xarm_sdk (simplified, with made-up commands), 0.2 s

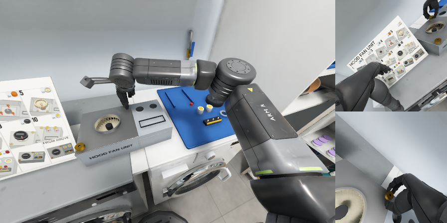R 581 2 111, 0 0 -100, 100 10 -1, 25, tips 14 27 124, 24 67 125, 6 66 126, -10 41 58, -22 40 53. L 332 422 204, 0 0 -100, -100 9 0, 96, tips 15 12 123, 21 -106 124, 4 -106 125, -13 -107 122, -28 -104 102. Base. Head -20 35. Camera 144 -28 442, 68 -28 -67, -34 -94 5
right.set_servo_cartesian([581.3, 1.5, 111.3, -179.7, 0.2, 95.6])
right.set_gripper_position(220)
right.move_thumb(14.3, 26.9, 124.2)
right.move_index(24.4, 66.9, 125.3)
right.move_middle(5.9, 66.5, 125.6)
right.move_ring(-10.2, 41.4, 58.2)
right.move_little(-21.6, 39.6, 53.0)
left.set_servo_cartesian([331.6, 421.8, 203.7, -180.0, -0.1, -95.2])
left.set_gripper_position(850)
left.move_thumb(15.1, 12.0, 123.1)
left.move_index(21.1, -105.7, 124.2)
left.move_middle(4.0, -106.2, 125.3)
left.move_ring(-12.5, -106.9, 121.5)
left.move_little(-28.1, -104.4, 102.2)
base.move(0.0, 0.0, 0.0)
head.move(-20.1, 35.0)

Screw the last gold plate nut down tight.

right.set_servo_cartesian([582.9, 1.0, 112.1, -179.9, -0.2, 123.6])
right.set_gripper_position(223)
right.move_thumb(14.4, 27.3, 124.2)
right.move_index(23.4, 66.7, 125.2)
right.move_middle(5.9, 67.0, 125.6)
right.move_ring(-9.9, 40.6, 62.4)
right.move_little(-21.0, 38.9, 55.2)
left.set_servo_cartesian([331.9, 421.5, 203.9, -180.0, 0.0, -95.2])
